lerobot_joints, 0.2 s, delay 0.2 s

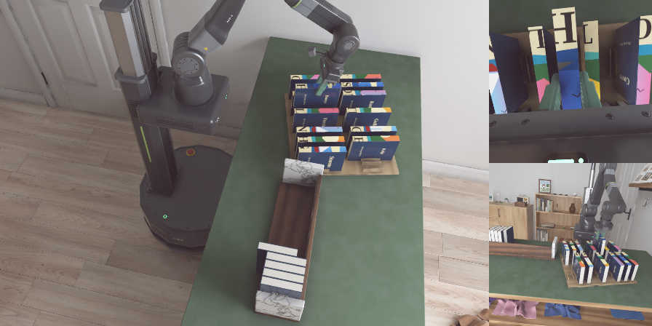R joints -14 42 83 0 71 0, 519 50 177, -27 -6 -96, -24 97 0, 24. Torso joints 504. Base. Camera 531 -1148 1281, -14 59 -80, 97 23 0
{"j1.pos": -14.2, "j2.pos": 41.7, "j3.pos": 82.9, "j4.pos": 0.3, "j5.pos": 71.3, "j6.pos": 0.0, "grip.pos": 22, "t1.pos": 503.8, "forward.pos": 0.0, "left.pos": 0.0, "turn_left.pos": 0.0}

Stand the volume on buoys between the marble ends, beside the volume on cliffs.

{"j1.pos": -9.9, "j2.pos": 33.4, "j3.pos": 81.3, "j4.pos": -0.7, "j5.pos": 78.3, "j6.pos": -3.4, "grip.pos": 0, "t1.pos": 503.8, "forward.pos": 0.1, "left.pos": -0.1, "turn_left.pos": 0.0}
